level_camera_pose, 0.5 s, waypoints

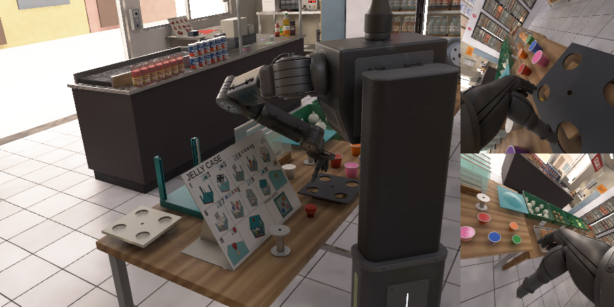R 624 469 1550, 0 100 0, -16 0 99, 81, tips 13 -10 103, 18 89 104, 3 90 105, -11 90 102, -24 88 86. L 266 690 1467, -15 98 11, -57 0 -82, 81, tips 13 10 103, 18 -89 104, 3 -90 105, -11 -90 102, -24 -88 86. Base. Camera 763, -3 37 93, 100 8 0
R656617638500600500484500599081t500500500i500500500m500500500r500500500l500500500 L566673617485598511443500418081t500500500i500500500m500500500r500500500l500500500 B500500500

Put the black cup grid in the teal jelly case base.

L566680617483598513435499424081
